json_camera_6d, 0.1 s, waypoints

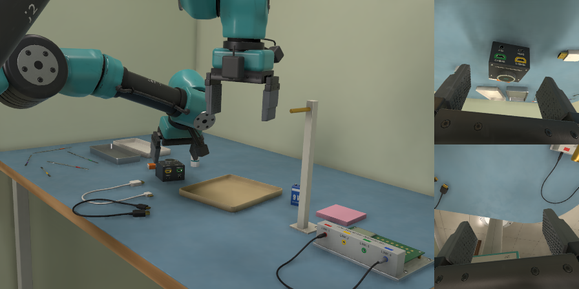R 41 -60 867, -4 97 22, 88 14 -45, 94. L -106 23 1253, -23 76 61, -91 6 -41, 94. Camera 1173, 4 -97 -22
{"right": {"position": [0.041, -0.060, 0.867], "rotation": [0.469, -0.177, 0.865, 0.882, 0.135, -0.450], "gripper": 0.094}, "left": {"position": [-0.106, 0.023, 1.253], "rotation": [0.351, 0.646, -0.678, -0.909, 0.060, -0.413], "gripper": 0.094}}

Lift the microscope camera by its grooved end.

{"right": {"position": [0.041, -0.060, 0.867], "rotation": [0.469, -0.177, 0.865, 0.883, 0.135, -0.450], "gripper": 0.094}, "left": {"position": [-0.113, 0.031, 1.267], "rotation": [0.348, 0.647, -0.678, -0.910, 0.061, -0.409], "gripper": 0.094}}
